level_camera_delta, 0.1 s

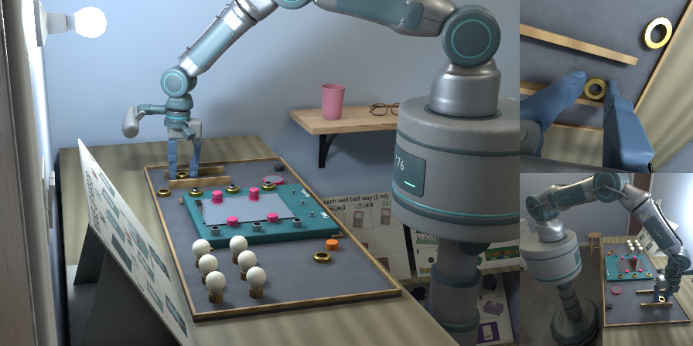R -210 635 1766, -6 100 -1, -97 -6 -23, 33. Base. Camera 663, 0 34 94, 100 -1 0

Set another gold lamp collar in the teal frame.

R503471493500500498494 B500500500
